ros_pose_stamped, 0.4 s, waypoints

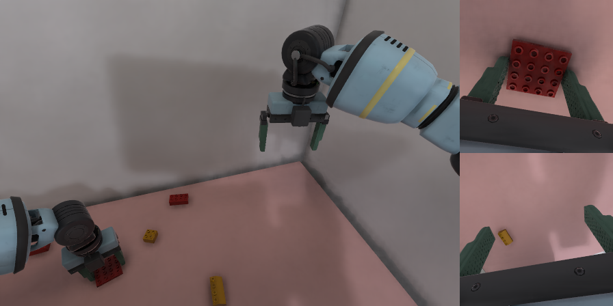R 588 -153 315, 0 0 -100, 0 -100 0, 110. L 458 316 13, -1 -1 -100, 50 -86 0, 66. Base. Camera 174 -3 633, 77 -3 -63, -3 -100 0
right_pose: {position: {x: 0.5881, y: -0.1534, z: 0.3146}, orientation: {x: 1.000, y: 0.000, z: -0.002, w: 0.000}}
right_gripper: {position: 0.1100}
left_pose: {position: {x: 0.4576, y: 0.3163, z: 0.0134}, orientation: {x: 0.965, y: 0.261, z: -0.004, w: 0.004}}
left_gripper: {position: 0.0661}
base: {forward: 0.0000, left: 0.0000, turn_left: 0.000}

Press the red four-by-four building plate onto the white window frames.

right_pose: {position: {x: 0.5880, y: -0.1534, z: 0.3145}, orientation: {x: 1.000, y: 0.000, z: -0.002, w: 0.000}}
left_pose: {position: {x: 0.4576, y: 0.3168, z: 0.0184}, orientation: {x: 0.965, y: 0.261, z: -0.004, w: 0.003}}
left_gripper: {position: 0.0530}
